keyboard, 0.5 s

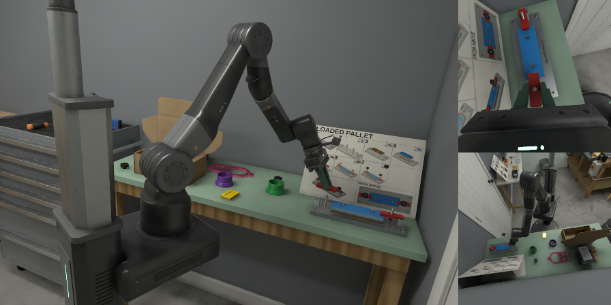R 381 417 1010, 44 88 -17, -49 8 -87, 23. Base. Camera 1382, 2 30 95, 100 -7 0

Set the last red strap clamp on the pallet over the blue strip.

> d5 f11 s2 k4 q5 x10
